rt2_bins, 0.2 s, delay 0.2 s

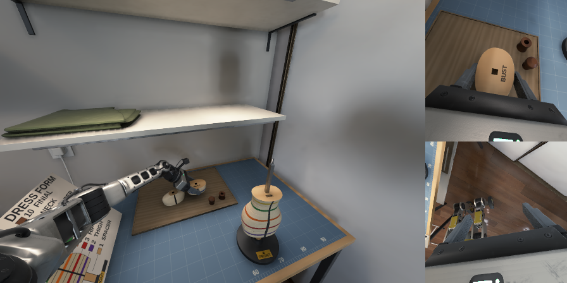R 288 -337 1061, 0 0 -100, 0 -100 0, 110. L 585 384 799, 53 -49 -70, -68 -73 0, 75. Base. Head 28 24. Camera 122 44 1306, 81 43 -41, 47 -88 0

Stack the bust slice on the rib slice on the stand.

0 128 128 128 128 128 128 0 116 107 151 128 126 128 105 128 128 128 128 128
